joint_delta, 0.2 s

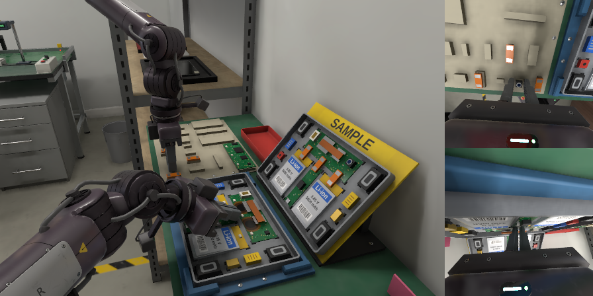R joints 16 17 -70 93 33 -43 28, 498 58 16, 78 25 -57, -30 95 2, 3. L joints 83 58 -114 103 -61 -10 -46, 412 282 11, 0 -1 -100, 0 -100 1, 21. Torso joints 773. Base. Camera 358 -368 399, 24 85 -47, 96 -28 0

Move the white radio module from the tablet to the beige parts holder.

R496496505479475489509504 L502499501499498502500507 T499 B500500500
